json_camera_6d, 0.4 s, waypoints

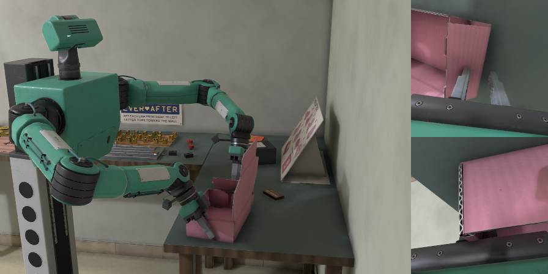R 20 292 1426, 56 83 5, 33 -28 90, 10. L 108 159 1676, -11 99 -11, 30 14 94, 32. Base. Camera 714, -1 -96 -29
{"right": {"position": [0.020, 0.292, 1.426], "rotation": [-0.763, 0.488, 0.424, 0.326, -0.276, 0.904], "gripper": 0.010}, "left": {"position": [0.108, 0.159, 1.676], "rotation": [-0.947, -0.075, 0.312, 0.300, 0.135, 0.944], "gripper": 0.032}, "base": [0.000, 0.000, 0.000]}

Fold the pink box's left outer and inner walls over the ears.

{"right": {"position": [0.022, 0.302, 1.428], "rotation": [-0.749, 0.504, 0.430, 0.333, -0.274, 0.902], "gripper": 0.009}, "left": {"position": [0.098, 0.155, 1.642], "rotation": [-0.944, -0.080, 0.319, 0.328, -0.178, 0.928], "gripper": 0.069}, "base": [0.000, 0.000, 0.001]}
